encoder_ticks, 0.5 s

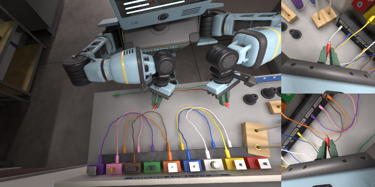R joints 152 16 -91 110 -88 101 -52, 476 -51 152, 42 -21 -88, -57 -82 -8, 12. L joints 158 44 -98 121 -91 100 -77, 496 227 168, 42 27 -87, 51 -86 -2, 12. Torso joints 275. Base. Camera 676 -50 734, -41 -10 -91, 5 99 -14
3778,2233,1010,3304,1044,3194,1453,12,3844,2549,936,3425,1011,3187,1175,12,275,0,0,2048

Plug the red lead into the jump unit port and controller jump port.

3728,2083,1012,3099,948,3086,1229,0,3775,2593,981,3312,953,3088,836,0,275,0,0,2048
